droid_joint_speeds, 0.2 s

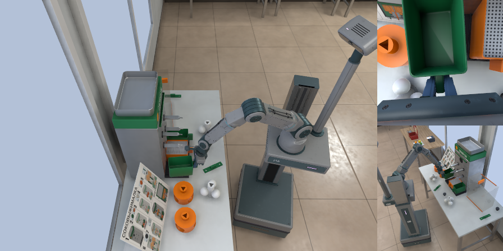R joints 57 49 -16 103 44 17 -38, 270 -533 132, 11 -25 -96, -93 -37 -1, 14. Torso joints 598. Base. Camera 1153 -323 1547, -63 -17 -76, -26 97 -1

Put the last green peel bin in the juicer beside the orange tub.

[-0.06, 0.28, -0.19, -0.19, 0.10, 0.03, 0.36, 1.00, 0.000, 0.000, 0.000, 0.00]
